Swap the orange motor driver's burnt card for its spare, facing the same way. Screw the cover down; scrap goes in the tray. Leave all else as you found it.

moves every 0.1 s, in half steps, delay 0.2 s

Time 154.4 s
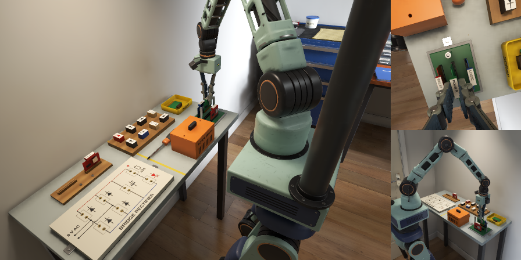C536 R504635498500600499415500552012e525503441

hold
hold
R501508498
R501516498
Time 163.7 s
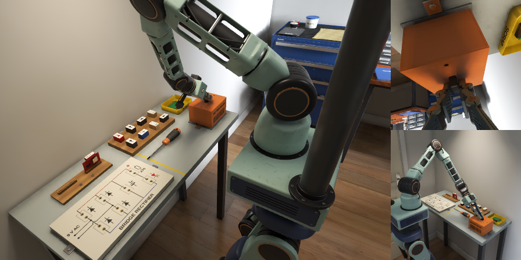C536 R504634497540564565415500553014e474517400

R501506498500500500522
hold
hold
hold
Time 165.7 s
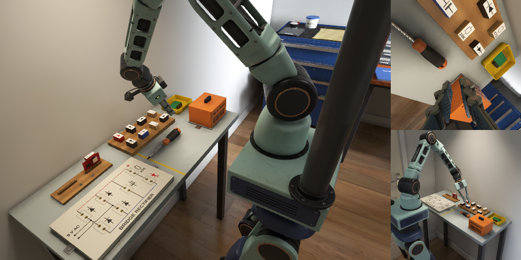C536 R461627460528585545453471584017e487501393

R418502433492528523500
R418500433490530522500
R418500433488530521500
R418502433489530519500
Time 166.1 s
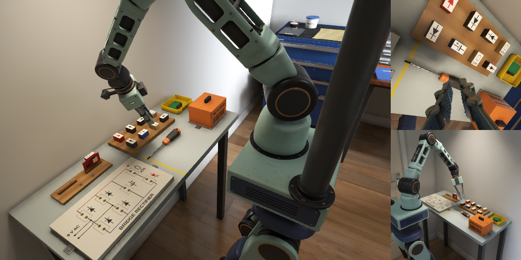C536 R443627446521592534478470593017e484503391

R418502433489532519500e479520484
R417500430487532518500
R418500433488530517500
R418502433488530517500
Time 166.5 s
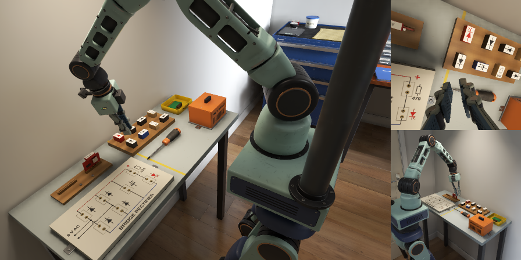C536 R428628433515596524502475597017e481506389

R418508433486532516500
R423522437486532516500
R431542443485532513500
R451564458485530513500
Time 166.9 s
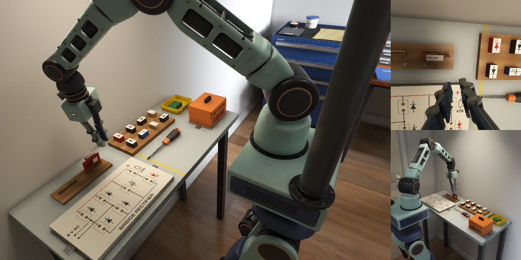C536 R408629416508599511530487594017e473515387

R472576479486528511500
R489564495492518507500
R496544498496508505500
R501522498
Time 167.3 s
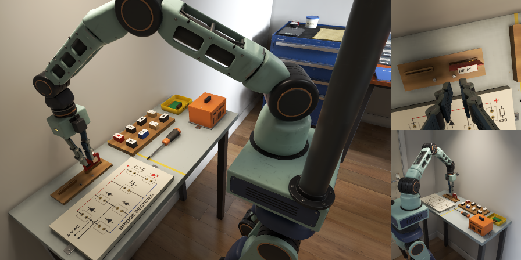C536 R399640408502600502549497587017e468522388

R501506503
hold
hold
R502510501
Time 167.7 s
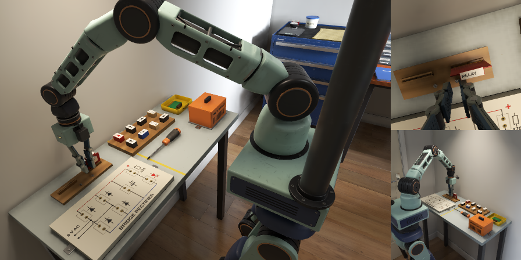C536 R398646408500600500552500585017e467525389

R504522500
R504536500
R502538501
R502532501
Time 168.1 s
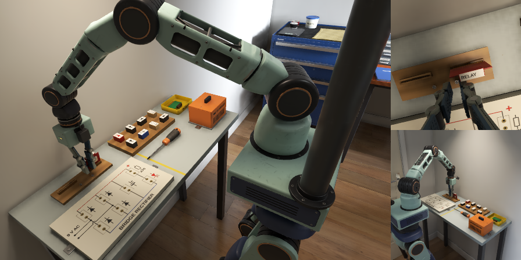C536 R399649408500600500552500585017e467526390

R502520501
R500510500
hold
hold
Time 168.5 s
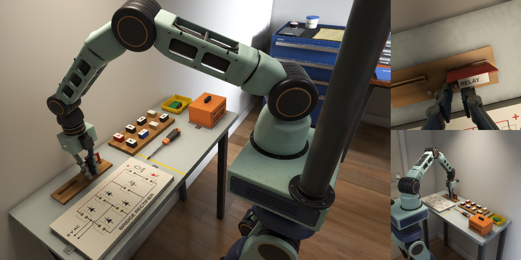C536 R399655408500600500552500585017e465530390

R500504500500500500491
hold
hold
hold
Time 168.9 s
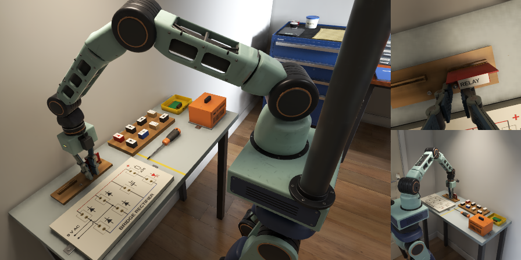C536 R399655409500600500552500585014e465530390

hold
R499502497500500500497
hold
hold
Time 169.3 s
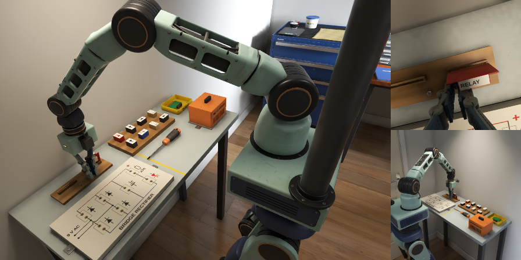C536 R399656408500600500552500585008e465530390

R500502500
R500498500
R500484500
R500462500
R500430500
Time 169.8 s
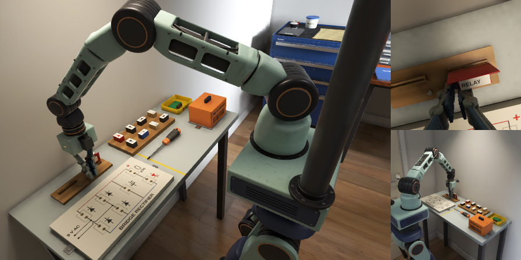C536 R399655408500600500552500585008e465530390

R504410502
R512400512
R526404525
R549434548
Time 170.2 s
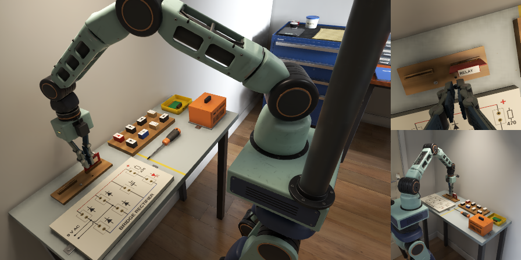C536 R400637409500600500552500585008e471518389

R567466565
R578490575
R580498575
R581500578
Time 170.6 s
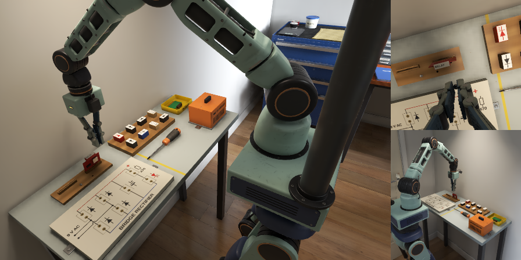C536 R413627422500600500552500585008e481507395

R579500577
R579500577
R580500575
R582500576e530484527
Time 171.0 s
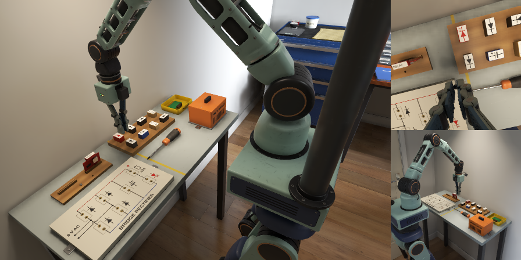C536 R431627438500600499552501585008e489501403

R582500576e529488528
R579500577503498499500
R581500578
R579500577501500498500
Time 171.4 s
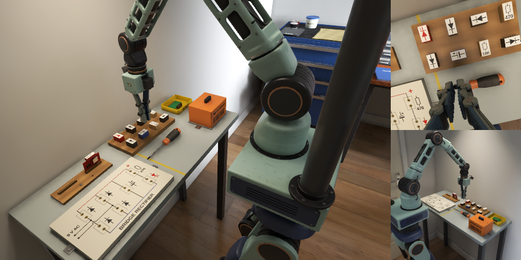C536 R446627453499600500552501585008e494499408

R581500578
R582500576
R582500576
R582500576
